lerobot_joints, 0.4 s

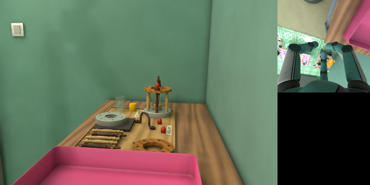R joints 45 47 41 -30 -115 -50, 377 -377 126, 1 0 -100, 100 -2 1, 23, tips 0 -27 151, 14 8 149, -14 8 149. Torso joints 775. Base. Camera 878 -712 387, -30 93 -21, 95 30 1
{"j1.pos": 45.4, "j2.pos": 46.7, "j3.pos": 40.7, "j4.pos": -29.5, "j5.pos": -115.2, "j6.pos": -50.2, "grip.pos": 15, "thumb_x.pos": 0.0, "thumb_y.pos": -26.6, "thumb_z.pos": 150.6, "index_x.pos": 14.0, "index_y.pos": 8.1, "index_z.pos": 149.5, "middle_x.pos": -14.0, "middle_y.pos": 8.1, "middle_z.pos": 149.5, "t1.pos": 774.7, "forward.pos": 0.0, "left.pos": 0.0, "turn_left.pos": 0.0}

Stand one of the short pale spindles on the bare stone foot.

{"j1.pos": 46.0, "j2.pos": 44.3, "j3.pos": 46.4, "j4.pos": -30.3, "j5.pos": -117.5, "j6.pos": -52.5, "grip.pos": 9, "thumb_x.pos": 0.0, "thumb_y.pos": -16.5, "thumb_z.pos": 148.3, "index_x.pos": 6.1, "index_y.pos": 4.0, "index_z.pos": 145.7, "middle_x.pos": -6.1, "middle_y.pos": 4.1, "middle_z.pos": 145.8, "t1.pos": 774.6, "forward.pos": 63.3, "left.pos": -1.6, "turn_left.pos": -2.8}
